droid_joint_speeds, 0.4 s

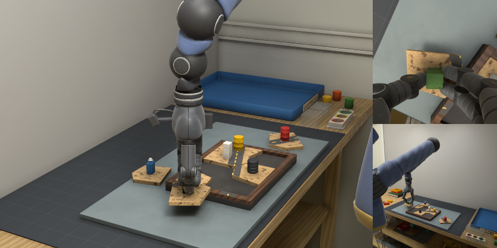R joints 118 -9 -117 111 -51 15 -112, 529 242 85, 0 0 -100, 76 -65 0, 19, tips 0 -22 176, 15 20 177, -15 19 177. Torso joints 662. Camera -421 1004 661, 74 -58 -34, -62 -78 -1

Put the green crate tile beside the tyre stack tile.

[-0.06, 0.28, 0.07, 0.05, -0.20, 0.00, 1.33, 0.97, 0.000, 0.000, 0.000, 0.000, 0.000, 0.000, 0.000, 0.000, 0.000, -0.004]
